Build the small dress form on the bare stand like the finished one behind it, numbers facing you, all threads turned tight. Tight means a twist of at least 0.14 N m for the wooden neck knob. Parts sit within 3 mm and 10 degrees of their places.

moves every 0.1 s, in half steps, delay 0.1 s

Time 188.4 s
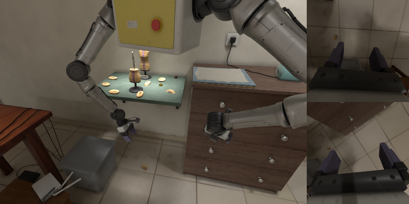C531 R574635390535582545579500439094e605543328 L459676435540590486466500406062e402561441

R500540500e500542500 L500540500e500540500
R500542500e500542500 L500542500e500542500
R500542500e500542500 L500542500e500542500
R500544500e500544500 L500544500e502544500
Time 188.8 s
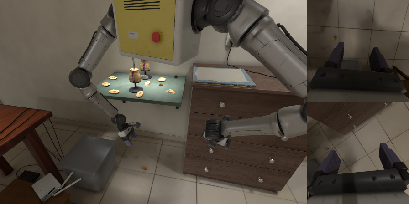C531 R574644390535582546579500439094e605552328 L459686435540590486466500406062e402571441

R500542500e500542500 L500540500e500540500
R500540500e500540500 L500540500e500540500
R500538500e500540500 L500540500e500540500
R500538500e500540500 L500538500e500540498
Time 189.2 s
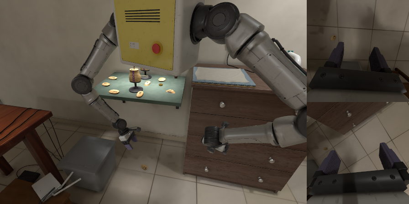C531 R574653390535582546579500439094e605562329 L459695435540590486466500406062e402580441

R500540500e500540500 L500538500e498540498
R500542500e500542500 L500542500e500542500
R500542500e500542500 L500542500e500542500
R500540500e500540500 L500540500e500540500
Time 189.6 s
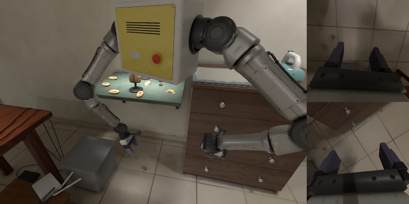C531 R574662390535582546579500439094e605571328 L459704435540590486466500406062e402589441

R500538500e500538500 L500538500e500538500
R500538500e500538500 L500538500e500538500
R500540500e500540500 L500540500e500540500
R500540500e500540500 L500540500e500540500
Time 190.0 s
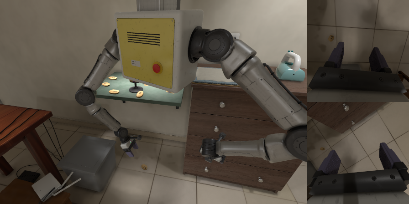C531 R574671390535582546579500439094e605579328 L459712435540590486466500406062e402597441

R500540500e500540500 L500540500e500540500
R500540500e500540500 L500542500e500540500
R500540500e500542500 L500542500e500542500
R500540500e502540500 L500538500e498540498
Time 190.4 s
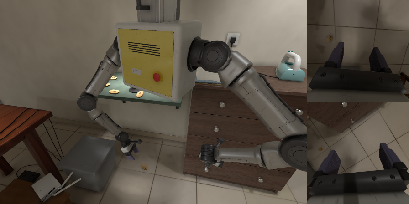C531 R574679390535582546579500439094e605588328 L459721435540590486466500406062e402606441

R500542500e500542500 L500540500e498540500
R500542500e500542500 L500542500e500542500
R500542500e500542500 L500544500e500542500
R500542500e500542500 L500542500e500542500
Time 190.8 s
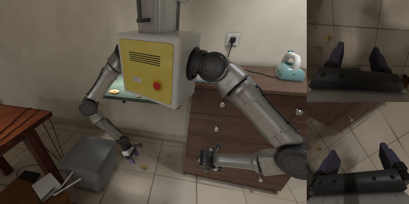C531 R574689390535582546579500439094e605597328 L459730435540590486466500406062e402615441

R500542500e500542500 L500542500e500540500
R500542500e500542500 L500542500e500542500
R500538500e502540500 L500538500e498540498
R500532500e504536498 L500532500e494536496
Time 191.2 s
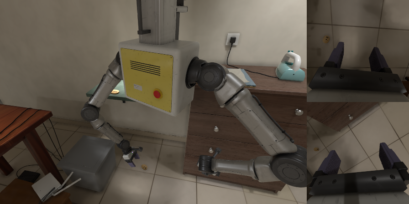C531 R574698390535582546579500439094e605606328 L459739435540590486466500406062e402625441

R500526500e504532498 L498526500e494530494
R500520500e502524500 L500520500e496522496
R500514500e500514500 L500514498e500514500
R500508500e498508500 L500508500e502508502
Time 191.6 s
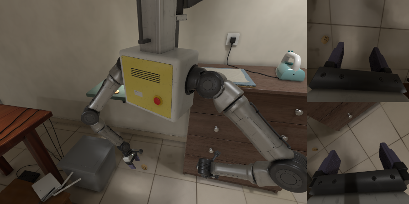C531 R574703390535582546579500439094e606613328 L459744435540590486466500406062e401631440

L500504500
hold
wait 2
R500504500 L500504500
R500512500e500512500 L500512500e500512500
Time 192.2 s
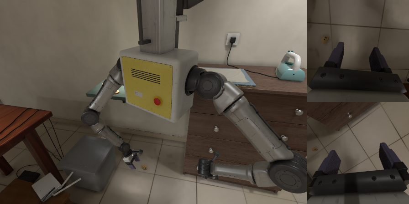C531 R574703390535582546579500439094e606614328 L459745435540590486466500406062e401632440

R500522500e502522500 L500522500e500522498
R500532500e502532500 L500530500e498532498
R500540500e500540500 L500540500e500540500
R500548500e498546500 L500550500e504548504
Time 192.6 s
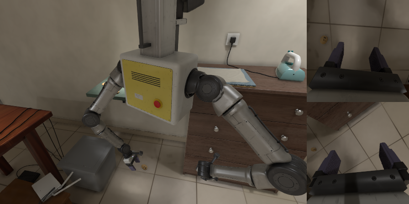C531 R574708390535582546579500439094e606618328 L459750435540590486466500406062e401636440

R500552500e496548502 L500552500e506550506
R500548500e498544500 L500546502e504546504
R500542500e500542500 L500542502e500542500
R500544500e500542500 L500544500e502544502
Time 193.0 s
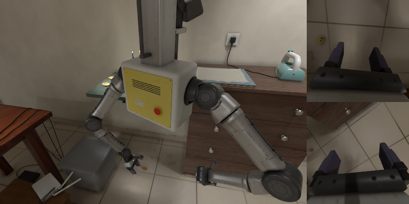C531 R574719390535582546579500439094e605628328 L459760435540590486466500406062e402647441

R500542500e500542500 L500542500e500542500
R500540500e500542500 L500540500e500542500
R500542500e500542500 L500542500e500542500
R500542500e500542500 L500542500e500542500
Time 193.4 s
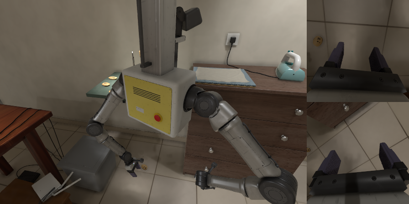C531 R574728390535582546579500439094e605638328 L459769435540590486466500406062e402656441

R500540500e500540500 L500540500e500542498
R500542500e500540500 L500542500e500540500
R500540500e500540500 L500540500e500540500
R500538500e500540500 L500538500e500540500
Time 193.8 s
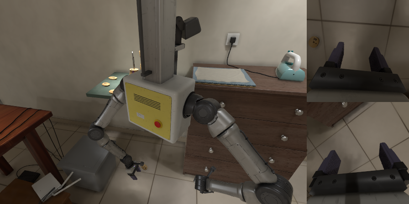C531 R574737390535582546579500439094e605647329 L459779435540590486466500406062e402665441

R500538500e500538500 L500538500e500538500
R500538500e500538500 L500538500e500538500
R500540500e500540500 L500540500e500540500
R500540500e500540500 L500542500e500540500
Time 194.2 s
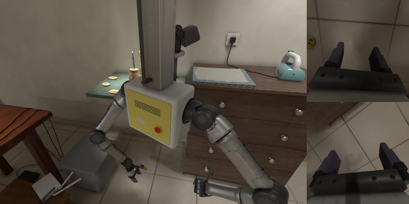C531 R574746390535582546579500439094e605655329 L459787435540590486466500406062e402673441

R500540500e500540500 L500540500e500540500
R500538500e500538500 L500536500e498538498
R500534500e502536498 L500532500e496536496
R500524500e506530498 L500524500e492528494
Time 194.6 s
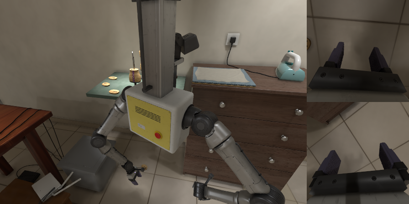C531 R574754390535582546579500439094e605664328 L459796435540590486466500406062e402682441

R500512500e504518498 L500514500e494516496
hold
hold
L502508522502504504500
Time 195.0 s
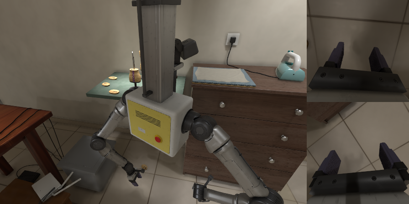C531 R574757390535582545579500439094e606668328 L459799435540590486466500406062e400686440

R500502500 L506516546502510510500
L512522572504516514500
L516526590508520516500
L515530596510522518500
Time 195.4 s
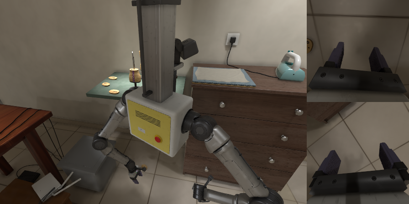C531 R574757390535582546579500439094e606668328 L460802443534593485460500408062e403689444

L515532596510522520500
L513532596512522520500
L513532598512524518500e546532562
L513534596512524518500e548530564
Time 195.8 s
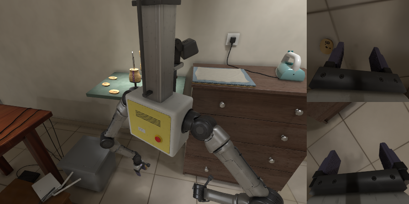C531 R574757390535582546579500439094e606668328 L464809464518598489445500416062e411697454

L513532594514522518500e552528554
L512528580512518514500
L510524562510516512500
L506518542508512508500
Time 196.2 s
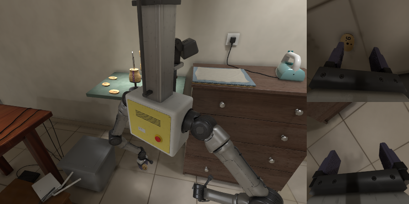C531 R574757390535582546579500439094e606668328 L467815484505600496432500427062e422703466

L504512526506508504500
L500506512502504502500
hold
hold
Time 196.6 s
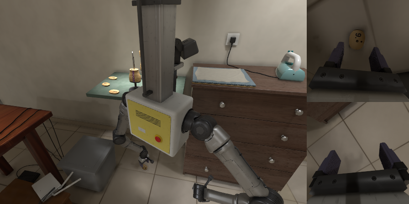C531 R574757390535582546579500439094e606668328 L468818491500600500427500431062e427704469

L500500500
L500504500500500500497
L498524504500498500497
L496546508500496500500
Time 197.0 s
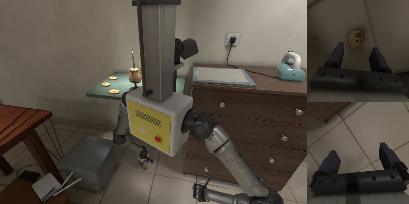C531 R574757390535582546579500439094e606668328 L468819491500600500427500431062e427705470

L498560510
L502562506500498500500
L502550502
L500530500
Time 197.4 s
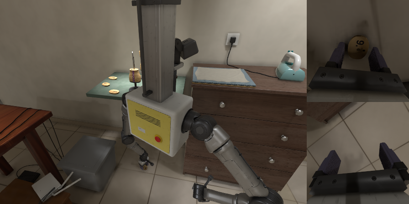C531 R574757390536582546579500439094e606668328 L467832493501600500429500430059e443709473

L496514500
hold
hold
L494502500500500500494
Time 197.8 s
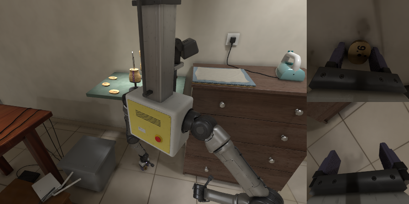C531 R574757390535582545579500439094e606668328 L468834493500600500429500430059e452710475

hold
hold
hold
hold
L496502500500500500494
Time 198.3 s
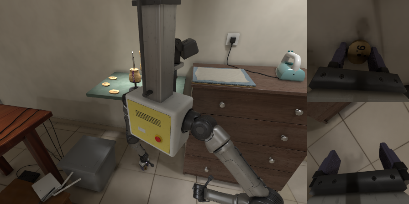C531 R574758390535582546579500439094e606668328 L468834493500600500429500430053e452710475

hold
L496502498500500500494
hold
L496502498500500500494
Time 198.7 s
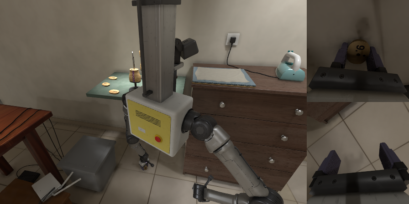C531 R574757390535582546579500439094e606668328 L467834493500600500429500430046e451710475

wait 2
L496490496
L492476490500502500500
L486462478500510500500
L480454462502516500500e408480471
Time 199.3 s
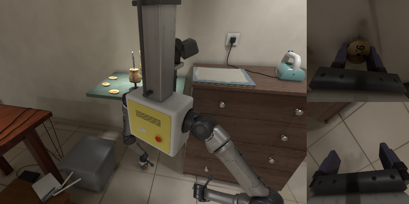C531 R574757390535582546579500439094e606668328 L467831491500600500428500431046e445709473

L472454444502522502500e410476466
L468460428502528502500e422476460
L468466418502534502500
L466470414504536500500
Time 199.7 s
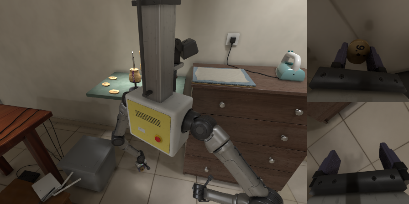C531 R574757390535582546579500439094e606668328 L460821479499600502416500445046e426704465

L464476414504534502500
L464478416504534502500
L464480418504534502500e464476462
L466482420502532500500
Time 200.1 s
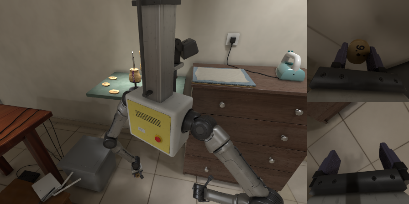C531 R574757390535582546579500439094e606668328 L453816460498600505405500469046e415699455

L472484430502528500500
L474486438504526500500
L480488448502520500500
L484490458502516500500
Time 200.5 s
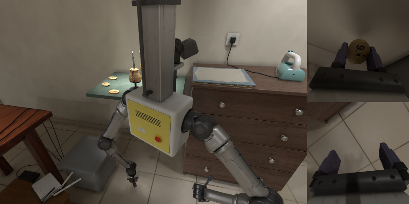C531 R574757390535582546579500439094e606668328 L446812445500600508401500490046e409694447

L490492472502512500500
L494496482502508500500
hold
L498500498
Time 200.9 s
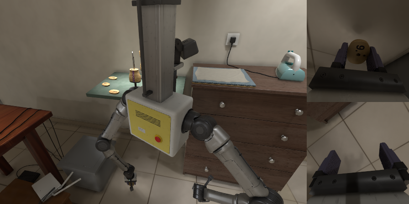C531 R574757390535582546579500439094e606668328 L444811440500600509400500498046e407692443

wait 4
L500500502
hold
hold
hold
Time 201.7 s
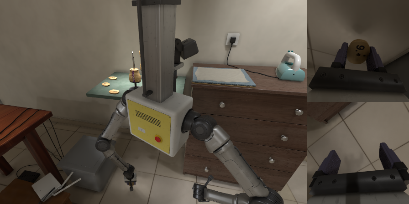C531 R574757390535582546579500439094e606668328 L444811440500600509400500498046e407692443

L500498500
R500494500e500494500 L500494500e500496508
R500488500e500486500 L498488500e500488508
R500482500e500480500 L500482500e502482504
R500476500e500476500 L500476500e500476500
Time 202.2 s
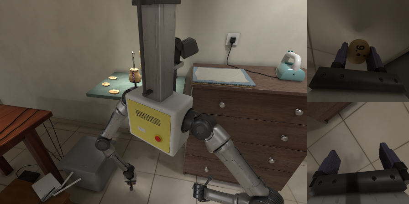C531 R574756390535582546579500439094e606667328 L444810440500600509400500498046e407691444

R500468500e500468500 L500468500e500468500
R500462500e500462500 L498462498e500462500
R500458500e502458500 L500456500e498458500
R500452500e504456500 L500452500e494456500
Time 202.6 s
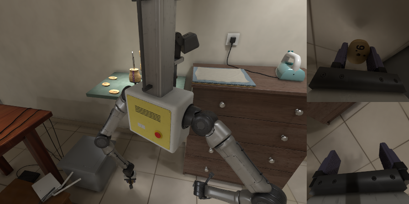C531 R574749390535582546579500439094e606660328 L444803440500600509400500498046e407684444

R500450500e502454498 L500452500e494456500
R500454500e500456498 L500456500e498456500
R500458500e500458500 L500456500e500458500
R500460500e500460500 L500458500e500458500
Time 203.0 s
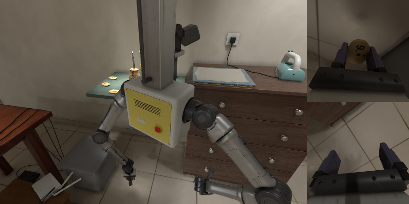C531 R574739390535582545579500439094e606650328 L444792440500600509400500498046e406674444

R500460500e500460500 L500460502e500460500
R500460500e500460500 L500460502e500460500
R500460500e500460500 L500462500e502460500
R500460500e500460500 L500460498e502460500
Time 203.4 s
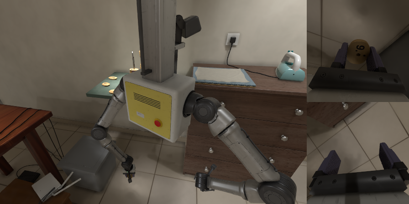C531 R574730390535582546579500439094e607641328 L444783440500600509400500498046e406665444

R500462500e498460500 L500460500e502460500
R500458500e500458500 L500458500e500458500
R498460500e500460500 L500460500e502460500
R500458500e500458500 L500458500e500458500
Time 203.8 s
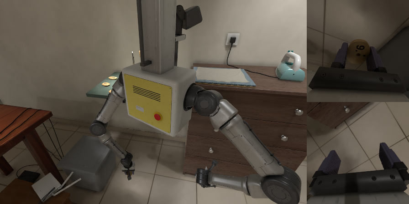C531 R574721390535582546579500439094e606632328 L444774440500600509400500498046e406656444

R500458500e500458500 L500458500e500458500
R500456500e500458500 L500456500e498458500
R500458500e500460500 L500458500e500458500
R500460500e500460500 L500460500e502460500
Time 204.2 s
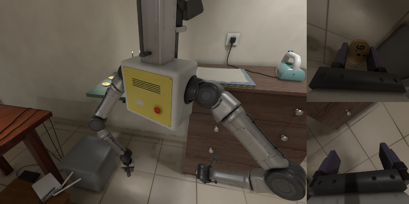C531 R574712390535582546579500439094e606623328 L444765440500600509400500498046e406647444

R500462500e500460500 L500462500e502460498
R500460500e500460500 L500460500e502460498
R500456500e500458500 L500456500e500458500
R500458500e500458500 L500458500e500458500
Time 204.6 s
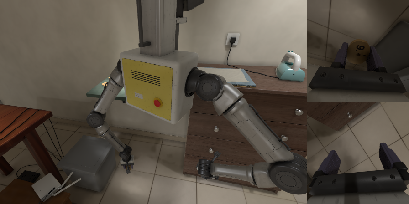C531 R574703390535582546579500439094e606614328 L444756440500600509400500498046e406638444

R500458500e500458500 L500458500e500458500
R500460500e500460500 L500460500e500460500
R500462500e500462500 L500460500e500460500
R500460500e500460500 L500460500e500460500
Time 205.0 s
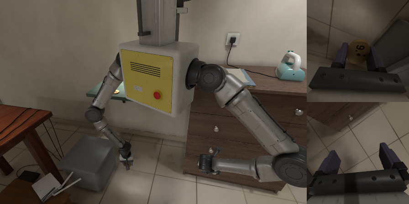C531 R574693390535582546579500439094e607605328 L444747440500600509400500498046e406629444

R500460502e500460500 L500460500e502460500
R500460500e500460500 L500460500e502460500
R500460500e500460500 L500460500e500460500
R500458500e500458500 L500458500e500460500
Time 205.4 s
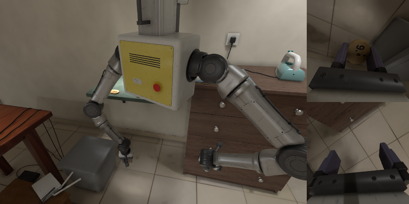C531 R574685390535582546579500439094e606596328 L444738440500600509400500498046e406620444

R500456500e500458500 L500458500e500458500
R500460500e500460500 L500460500e502460500
R500462500e500460500 L500460500e502460500
R500458500e500458500 L500458500e500458500
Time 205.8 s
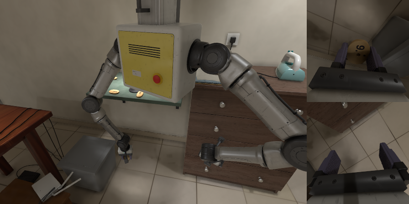C531 R574676390535582545579500439094e606587328 L444729440500600509400500498046e406611444

R500458500e500458500 L500458502e500458500
R500458500e500458500 L500458500e500458500
R500460500e500460500 L500458500e500460500
R500462500e498460500 L500462500e502462500
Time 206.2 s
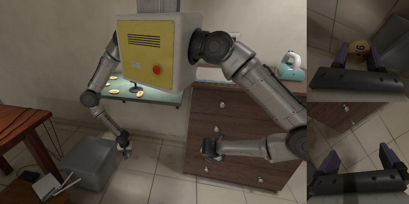C531 R574667390535582546579500439094e606578328 L444720440500600509400500498046e406602444

R500466500e498464500 L500468500e506464500
R500472500e496468502 L500474500e510470500
R500480500e498478502 L500480500e506478500
R500488500e500486500 L500486500e502486500
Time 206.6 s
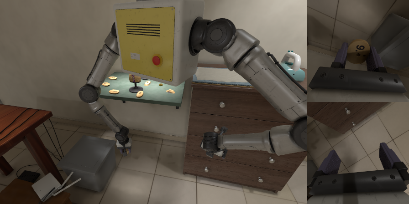C531 R574659390535582546579500439094e606570328 L444713440500600509400500498046e407594444

R500494500 L500492500e498494500
Le498498500
hold
hold
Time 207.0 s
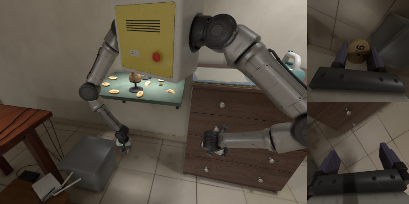C531 R574658390535582546579500439094e606568328 L444711440500600509400500498046e407592444

hold
R500492500 L500492500
R500478500e502480500 L500478500e498480500
R500462500e500462500 L500462500e500462500
R500452500e500452498 L500452500e498452500
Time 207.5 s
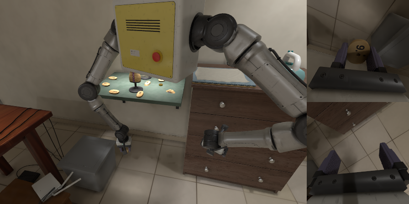C531 R574655390536582545579500439094e606566328 L444709440500600509400500498046e407590444

R500448500e502452498 L500448500e494452500
R500452500e502456500 L498454500e496456500
R498462500e500460500 L500462500e502460500
R500474500e496468502 L502472500e512468500
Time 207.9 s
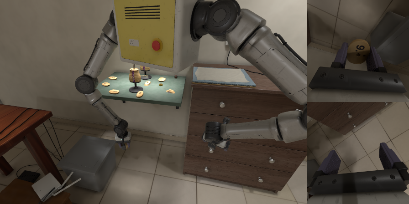C531 R574645390535582545579500439094e607556328 L443698440500600509400500498046e406580444

Le510482500
hold
L500500500
R500496500
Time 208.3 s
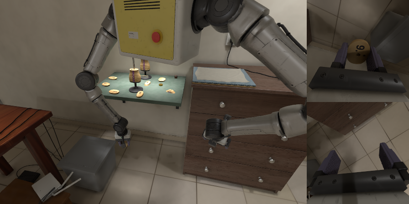C531 R574642390535582546579500439094e606552328 L444695440500600509400500498046e408576444

hold
B500501502
B499503510
B498505524
